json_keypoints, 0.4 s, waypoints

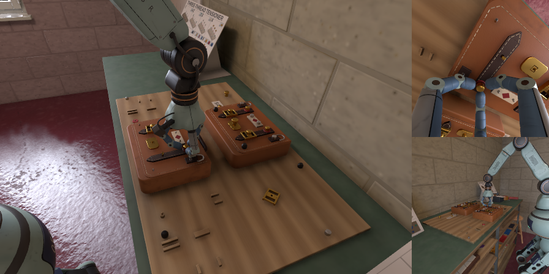R 426 -50 78, 0 0 -100, 27 96 0, 20, tips 0 -18 132, 16 9 132, -15 9 133. Base. Camera 146 -437 503, 52 58 -63, 76 -65 3
{"arm": {"points": [426.0, -50.7, 197.6, 420.7, -69.3, 77.5, 431.4, -30.9, 77.7], "thumb": [0.0, -18.1, 132.1], "index": [15.8, 9.2, 132.3], "middle": [-15.0, 8.8, 132.5]}, "base": [0.0, 0.0, 0.000]}

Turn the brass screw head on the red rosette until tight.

{"arm": {"points": [425.9, -50.7, 196.7, 421.0, -64.5, 76.6, 431.0, -35.7, 76.8], "thumb": [0.0, -13.1, 132.1], "index": [11.8, 7.2, 132.3], "middle": [-11.0, 5.8, 132.5]}, "base": [0.1, 0.1, 0.000]}
